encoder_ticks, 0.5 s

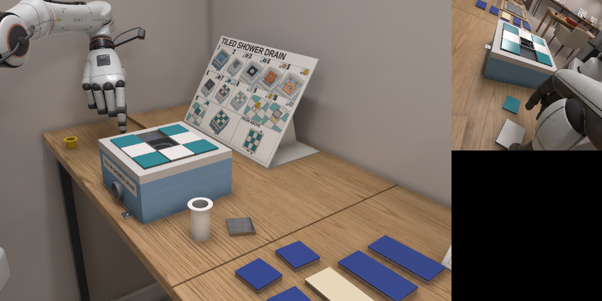R joints 14 58 39 -86 155 90, 649 -243 84, 1 -11 -99, -99 -16 1, 48, tips 21 19 177, 21 114 178, 9 62 106, -14 57 94, -31 56 84. Torso joints 458. Base. Camera -471 -483 492, 91 -4 -41, -3 -100 1
2203,2708,2490,1068,3807,3074,48,21,19,177,21,114,178,9,62,106,-14,57,94,-31,56,84,458,0,0,2048

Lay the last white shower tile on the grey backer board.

2203,2722,2496,1131,3744,3140,48,21,19,177,21,114,178,9,62,106,-14,57,93,-31,56,84,458,0,0,2048
